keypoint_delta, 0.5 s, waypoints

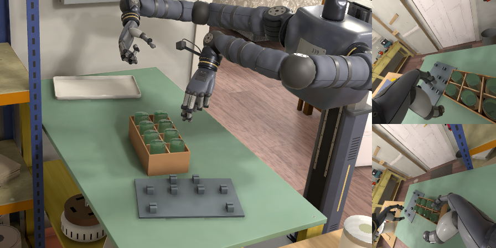R -80 709 1844, 71 32 -63, -69 49 -53, 64, tips 15 7 125, 24 86 126, 7 86 125, -10 40 66, -21 39 59. L 88 784 1574, -3 100 -1, 34 1 94, 56, tips 15 -11 124, 24 -82 126, 6 -82 125, -10 -41 62, -22 -40 57. Base. Camera 1771, 4 46 89, 100 -9 0

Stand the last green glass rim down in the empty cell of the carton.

R499500500504499502498503497t500500500i500500500m500500500r500500500l499500500 L501498501502500504499501496t500500500i500500500m500500500r500500503l501500502 B500500500
